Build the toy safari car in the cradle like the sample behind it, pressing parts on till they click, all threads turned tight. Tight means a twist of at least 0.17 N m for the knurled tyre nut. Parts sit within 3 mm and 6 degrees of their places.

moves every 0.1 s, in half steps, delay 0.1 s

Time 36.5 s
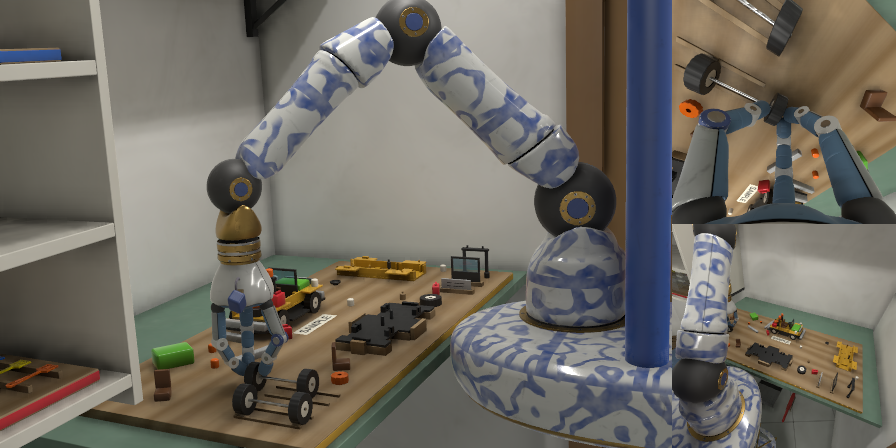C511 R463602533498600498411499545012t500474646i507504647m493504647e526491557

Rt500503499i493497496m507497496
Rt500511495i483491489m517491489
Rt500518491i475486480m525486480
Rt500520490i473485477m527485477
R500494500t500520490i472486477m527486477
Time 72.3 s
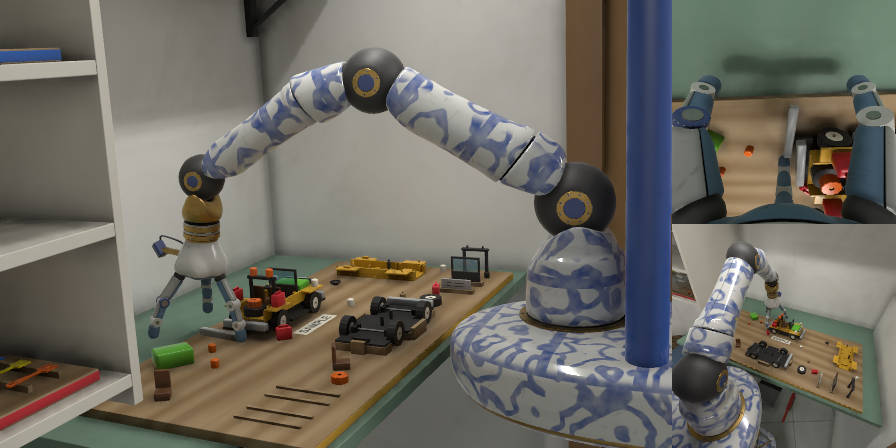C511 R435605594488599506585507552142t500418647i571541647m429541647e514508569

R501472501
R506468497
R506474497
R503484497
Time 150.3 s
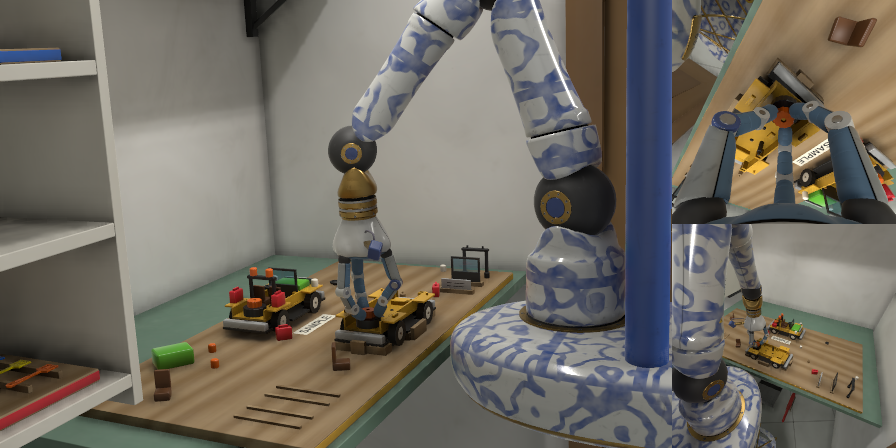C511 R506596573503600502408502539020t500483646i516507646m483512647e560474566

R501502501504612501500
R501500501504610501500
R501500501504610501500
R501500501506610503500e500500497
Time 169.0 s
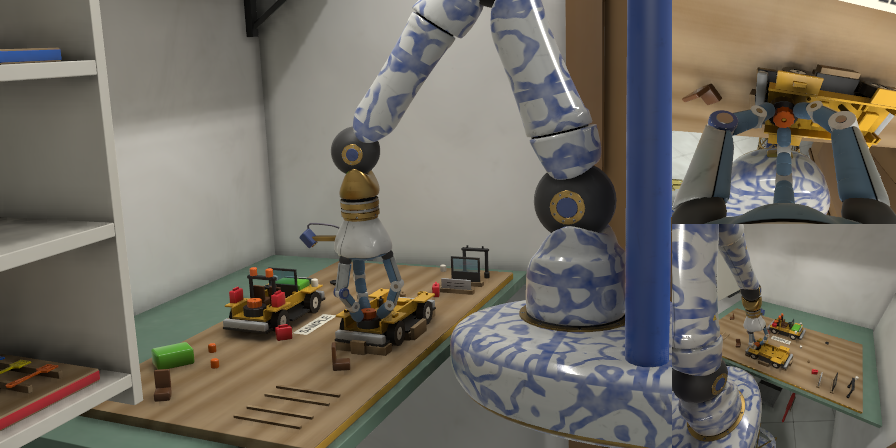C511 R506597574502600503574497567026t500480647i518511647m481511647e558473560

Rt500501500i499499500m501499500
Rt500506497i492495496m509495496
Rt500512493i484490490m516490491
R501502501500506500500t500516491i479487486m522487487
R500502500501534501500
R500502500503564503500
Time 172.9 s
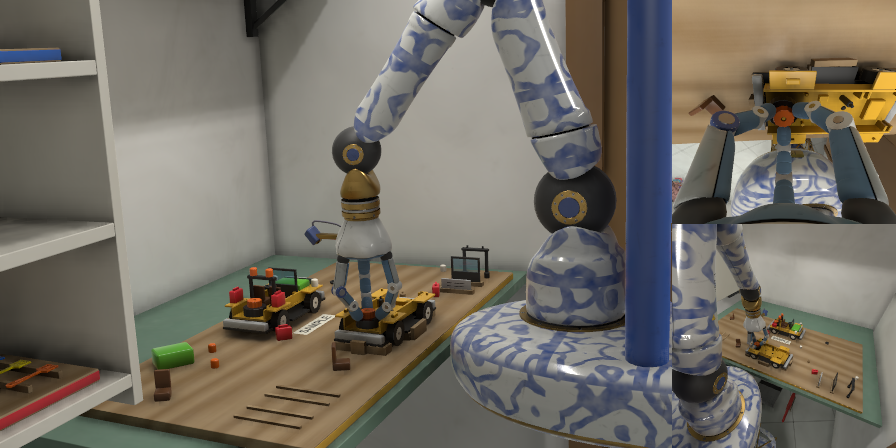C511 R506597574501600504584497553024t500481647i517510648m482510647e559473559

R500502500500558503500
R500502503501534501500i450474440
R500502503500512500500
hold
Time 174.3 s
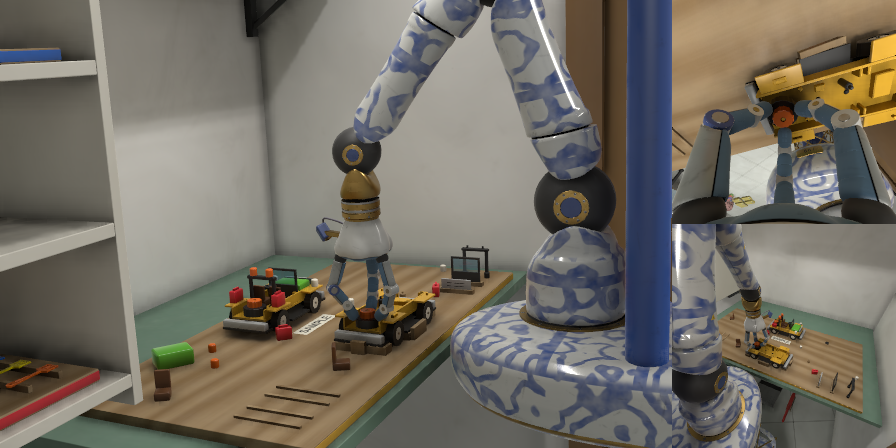C511 R507597574501600504597498526033t500475647i521511646m480512646e558473559

Rt500501500
hold
Rm499500501
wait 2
R500488500m498501501
R500476503
R499460518500496500500m500501500
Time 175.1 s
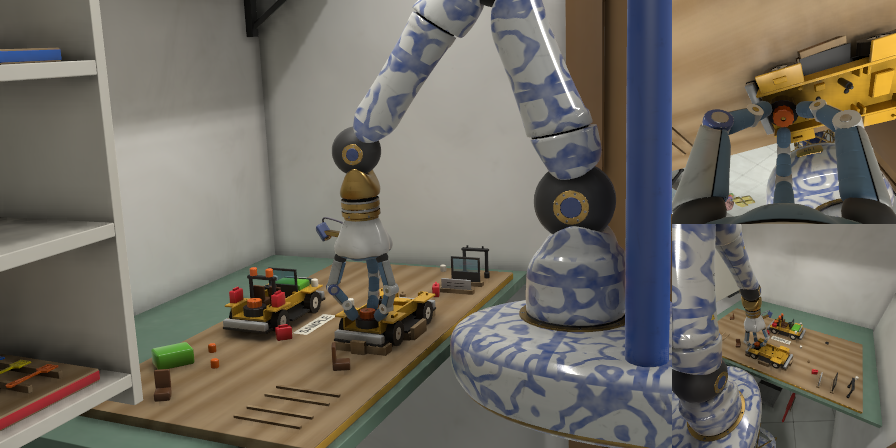C511 R506596573501600504597498526033t500475647i521512646m479512647e559473558

R496456540500490500500m501500500
R492474568499484501500
R490500588497478500500
R486514601497474500500
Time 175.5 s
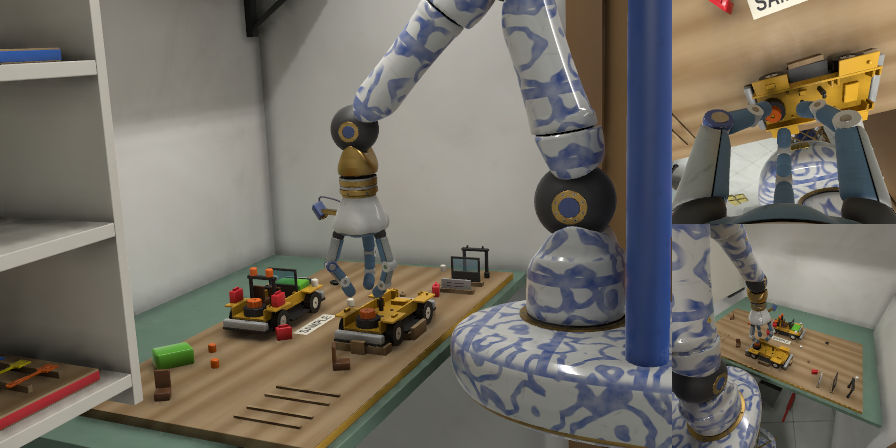C511 R506589581500600503595498532033t500475647i521512646m479512647e563472559

R488516605497472500500
R488516605499474501500e469524561
R488516605499474501500e473528565
R488516605499474501500
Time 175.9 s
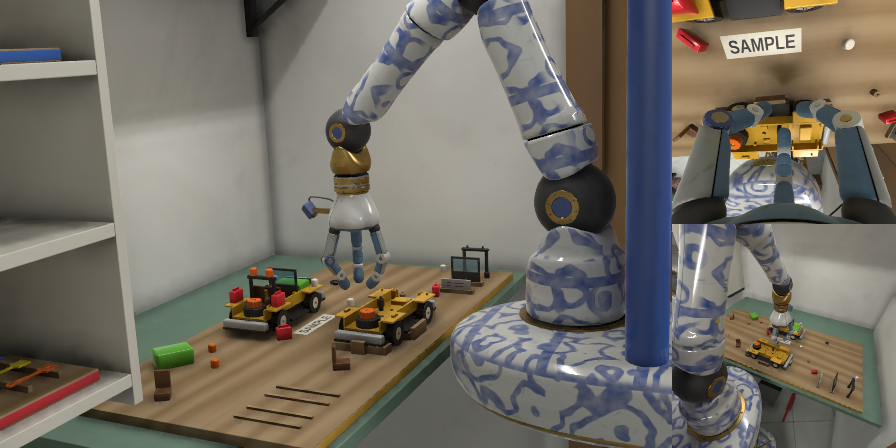C511 R503592603500600501587499550033t500475647i521513646m479512647e555476570

R487518600501474501500
R488524587501478501500
R490530570500482503500
R496530540500488500500
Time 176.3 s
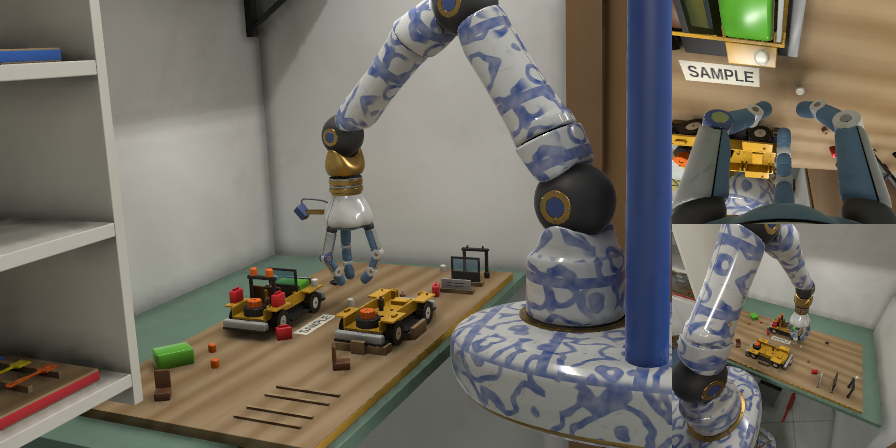C511 R500596624500600500576500564033t500475647i521513646m479512647e549483583

R498526514
R499516501501500501500
hold
R501500499
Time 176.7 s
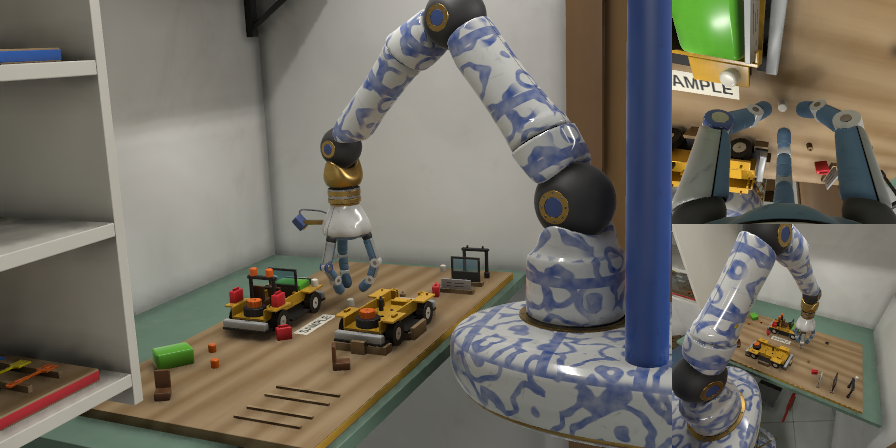C511 R499601629500600500573501568033t500475647i521513646m479512647e547487588

hold
hold
hold
R500512497501498501500t500504500i497498500m503498500
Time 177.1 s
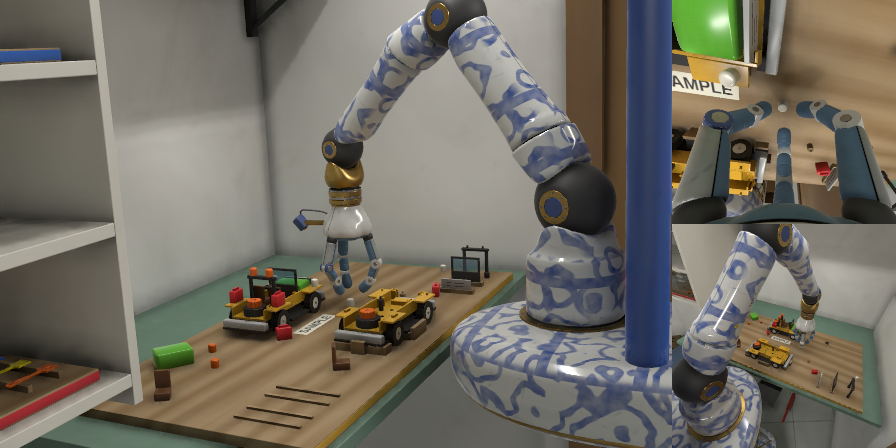C511 R499601629499600500573501568033t500475647i521513646m479512647e547487588

R498524496t500512496i486492494m515491493
R498528496t500502500i499499500m502499500
R499526499503500500500t500506498i494496498m508496497
R500516500t500496502i504502503m495503503
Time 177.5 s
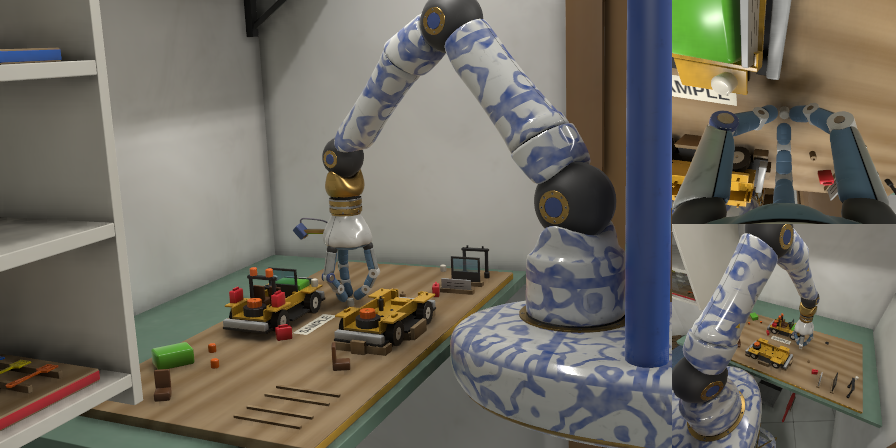C511 R499606628499600500573501569018t500482645i515509644m486508645e545488589

Rt500498501
hold
hold
Rt500504500i496498500m504497500
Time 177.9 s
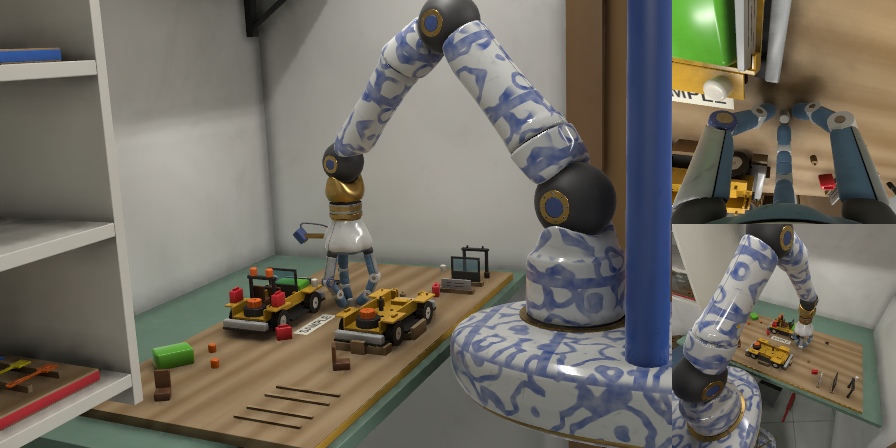C511 R499608628499600501573500569023t500480646i517510646m483510647e544489589

Rm504497500
Rt500505500m505497500
Rt500504500i496497500m505497500
Rt500504500i496498500m505498500
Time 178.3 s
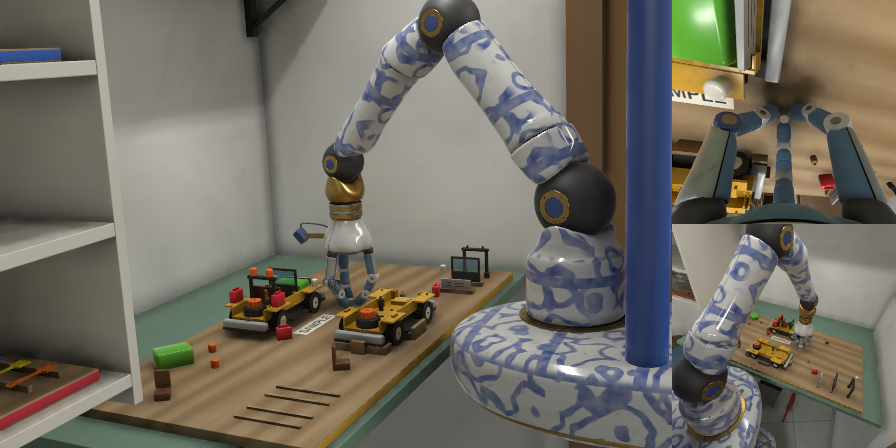C511 R499608628499600501573500569015t500485646i513508646m487507647e544489589

Rt500504500i496498500m505497500
Ri499500500m501500500
Rt500503499i496497498m505497497
Rt500505497i491495495m509495494
Rt500508495i488493493m512493492
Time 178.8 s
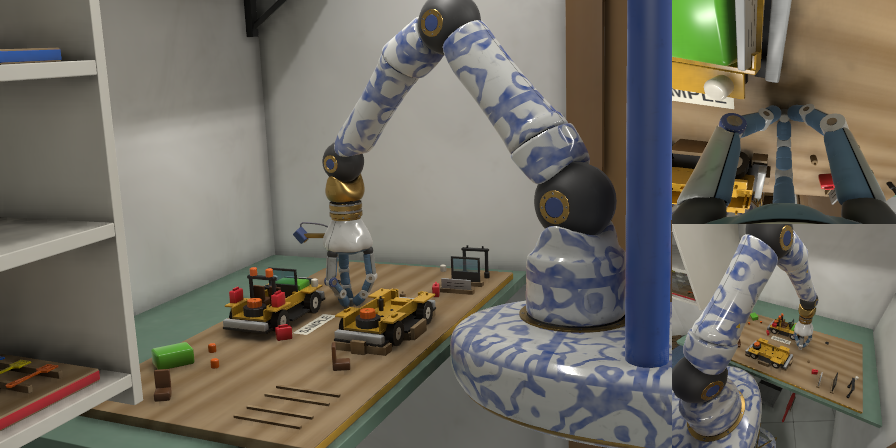C511 R499607628499600501573500569010t500487647i512507647m490506647e545489589

R500492500m511494493
R500480500
R507466490
R517456475
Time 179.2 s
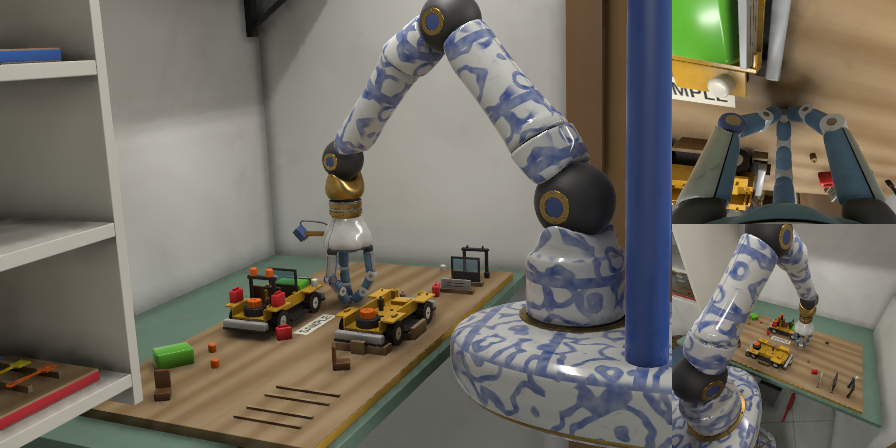C511 R499606628499600501573500569007t500488646i511506646m491505646e545488588

R532448456
R543442439497500500500
R549444429
R549454429499502499500
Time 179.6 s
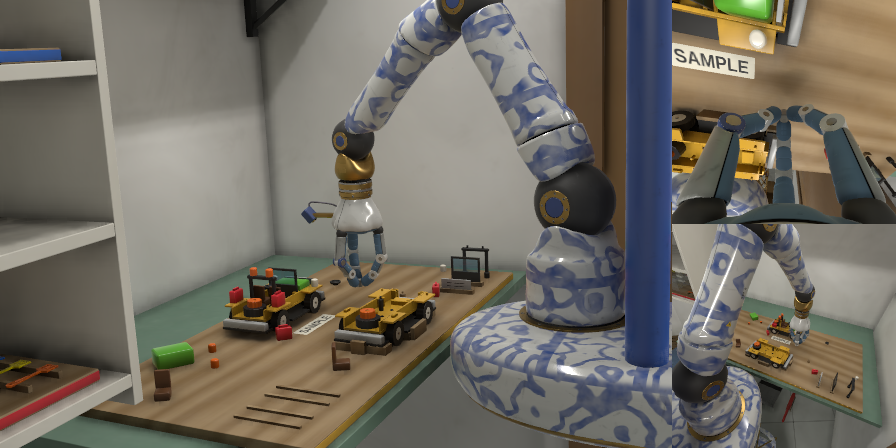C511 R505595620498600501573500569007t500488646i511506646m491505646e553480579

R537478445
R520506469497500497500
R507518490
R499512499
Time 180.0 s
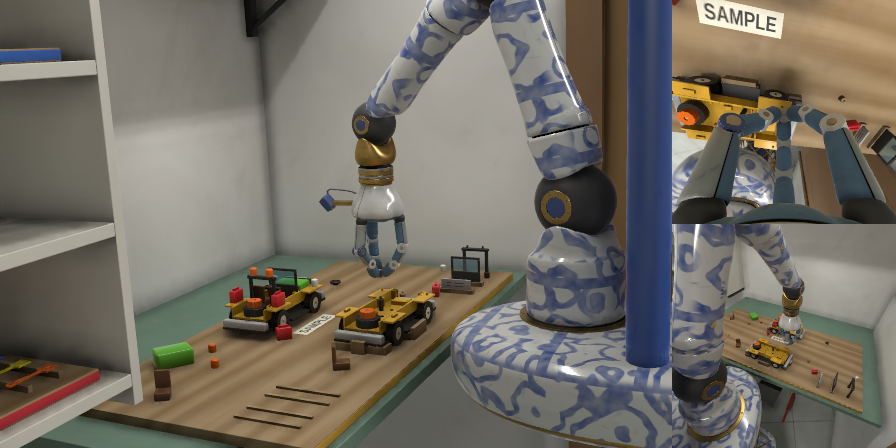C511 R513590609499600501573500568007t500488646i511506646m491505646e562474570

hold
R500500500
hold
hold
R501506499501504501500
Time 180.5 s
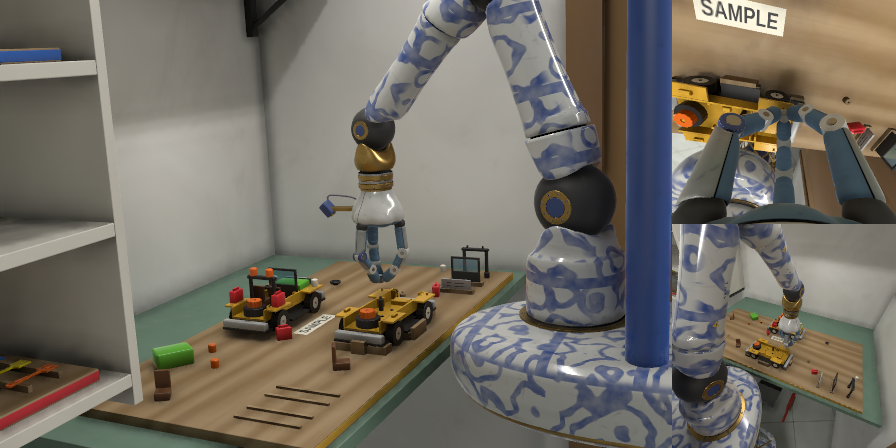C511 R513592609499600500573500568007t500488646i511506646m491505646e561475571

R504512496503506500500
R504514496503506500500
R501514499
R500510500m510495495
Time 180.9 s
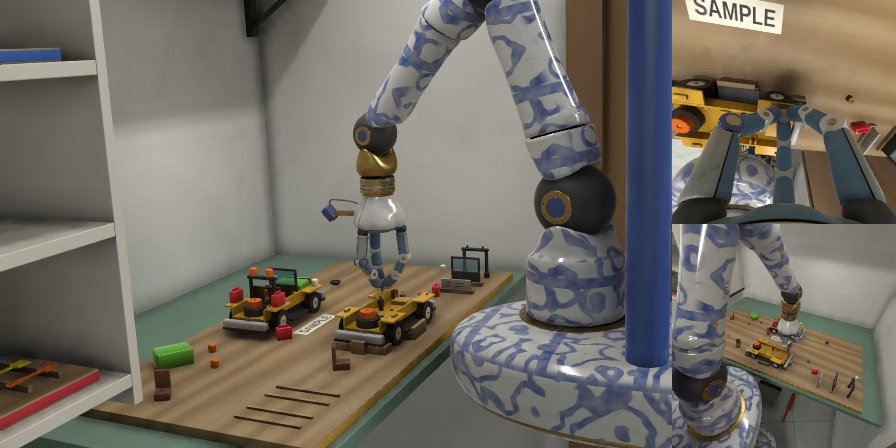C511 R513594608499600502575500566007t500488646i511506646m491505646e560475571

hold
hold
R500500500
hold
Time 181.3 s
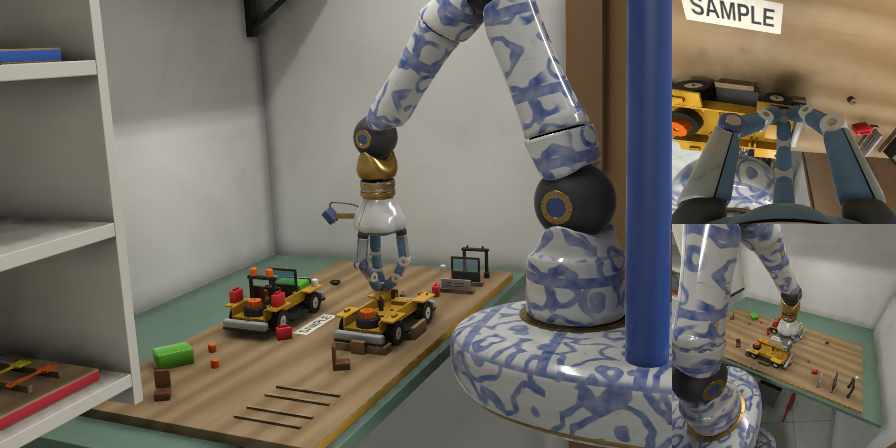C511 R513595608499600502576500566007t500488646i511506646m491505646e559475571

hold
Rt500514492i480489486m519489487
Rt500523485i469482474m530483475
R500506500t500527481i465480467m534481468
R500510500i466480468
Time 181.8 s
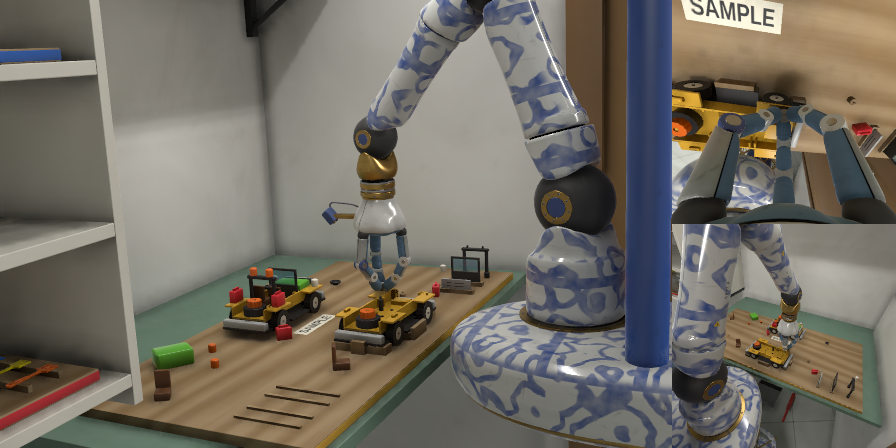C511 R513595608499600502575500566006t500489645i510506646m491505646e559475571

R500516500m534482469
R500522500
R500526500t500526482i467480469m534481468
R500528500
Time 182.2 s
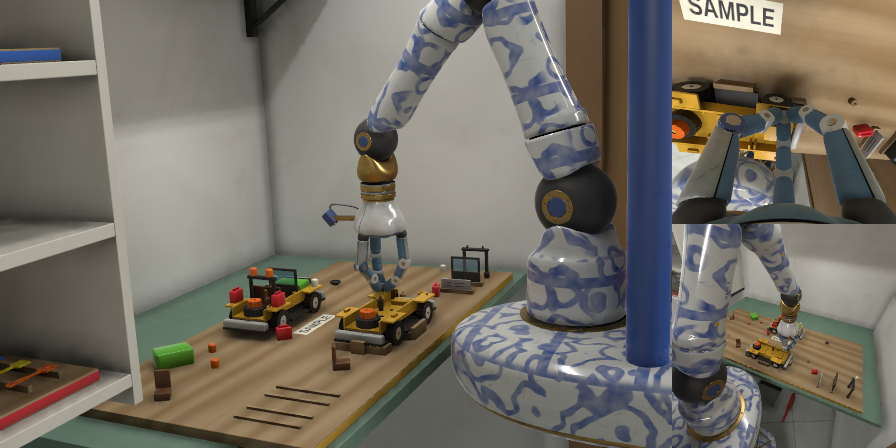C511 R513596608499600502575500566005t500490644i510506645m491504645e559476572

hold
hold
hold
R500518500
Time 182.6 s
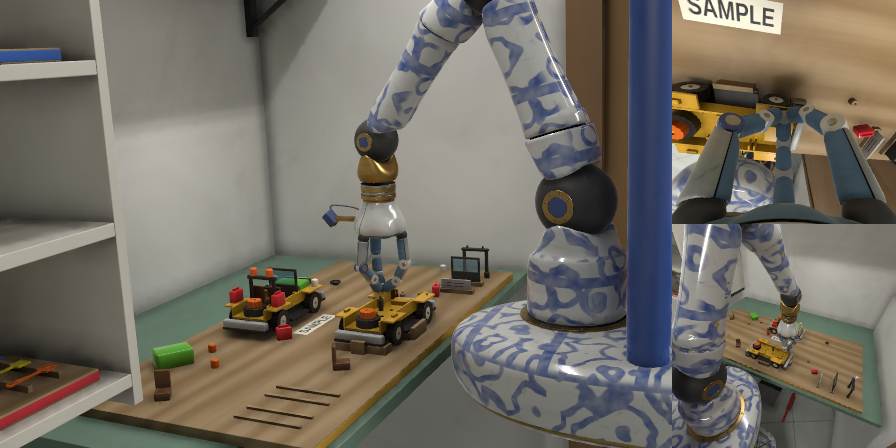C511 R513597608498600502575500566005t500489644i510506645m492504645e558476572

R500510500
R500500500
R500494500
R500494500
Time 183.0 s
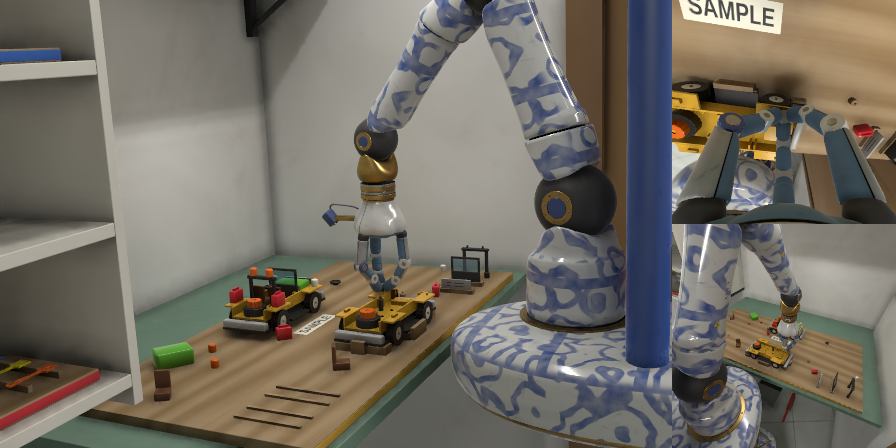C511 R513596608499600502575500566005t500489644i510506645m492504645e559476572

hold
hold
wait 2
R500502500t500514492i481489487m519489487
R500504500t500501500i499500500m501500500
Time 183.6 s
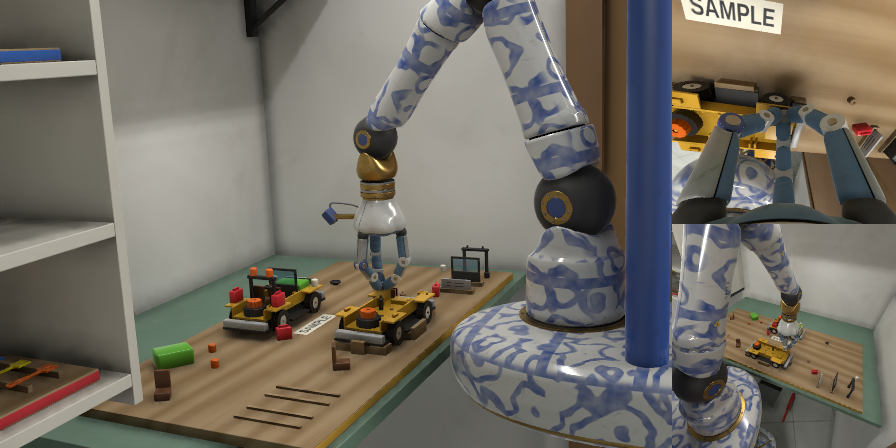C511 R513596608499600502575500566005t500489644i510506645m491504645e559475571

R500504500t500499500i501500500m499500500
Rt500499500i501501500m499500500
Rt500498499i501501499m499500499
hold
Rm499501499
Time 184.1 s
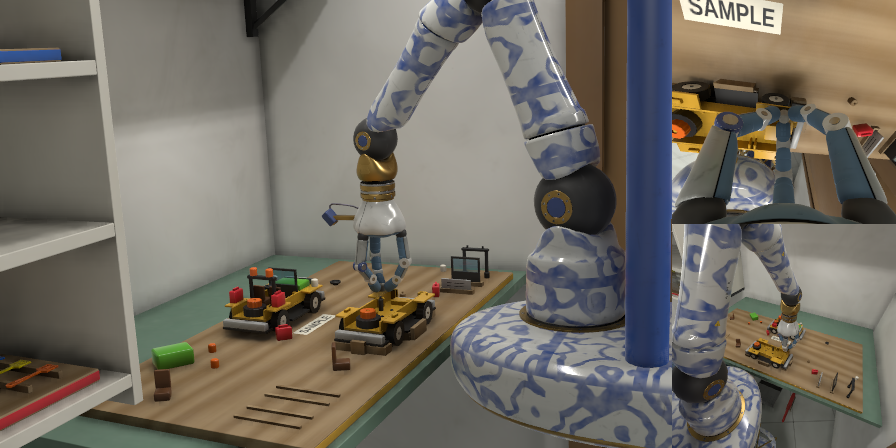C511 R513596608499600502575500566011t500486645i512507645m489505646e559476572

hold
hold
Rt500501500
hold
hold
Rt500501500
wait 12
Rt500501499
hold
hold
Rt500501500
hold
hold
R500492500
R500484500
R500482500
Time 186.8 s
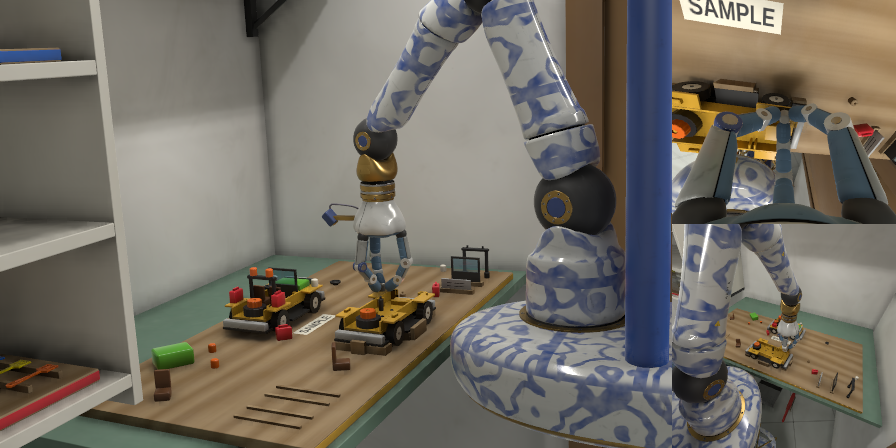C511 R513596608499600502575500566012t500487645i512508645m488506645e559476571

R500484500t500499500i501500500m499501500
R500488500t500497501i502501501m497502501
Rt500496502
Ri502501501m497502501
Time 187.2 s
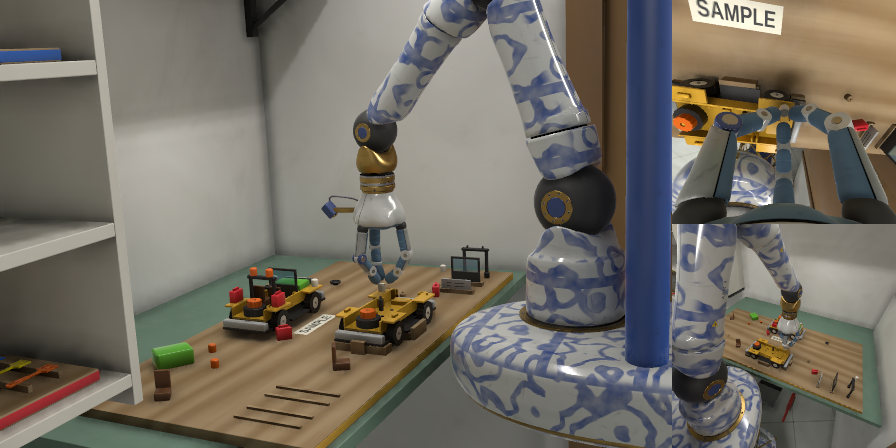C511 R513592608499600502575500566013t500486645i513508645m487507645e561475570

Rt500497501
Rm499501501
hold
R501498501t500497500i503502500m498502500
R501488501
R503478506m498501500
